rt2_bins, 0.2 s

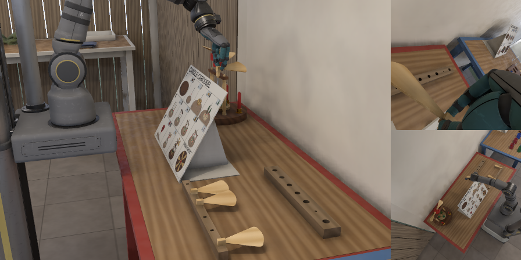R 491 -77 325, -1 0 -100, 36 -93 0, 1, tips 14 29 104, 14 48 104, 5 38 52. Base. Camera 114 -1327 594, 22 92 -34, 97 -24 -2

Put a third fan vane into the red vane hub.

0 128 128 128 128 128 128 255 128 128 128 128 128 128 128 128 128 138 172 128
